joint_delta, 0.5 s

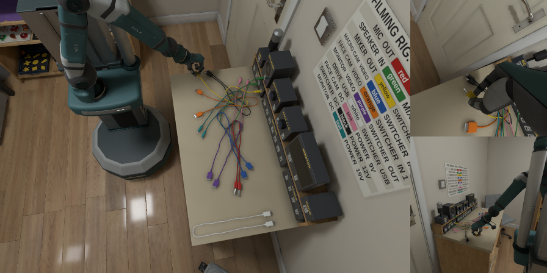R joints -96 14 130 -3 -21, 7 471 60, 20 9 -97, -38 92 0, 0, tips 16 36 123, 16 58 124, 7 45 63. Torso joints 506. Base. Camera 708 355 996, -37 10 -92, 17 99 4

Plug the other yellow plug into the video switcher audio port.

R542633253629697499t500509497i502490498m500500500
